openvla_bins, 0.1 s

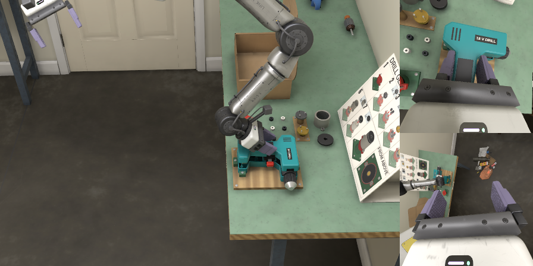R -356 -254 1465, 47 85 24, -87 50 -5, 94. L 226 36 1867, 80 42 42, 0 71 -71, 45. Base. Camera 1453, -3 -71 -71

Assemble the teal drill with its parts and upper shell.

128 128 128 128 128 128 255 128 131 130 130 127 126 97 128 128 128
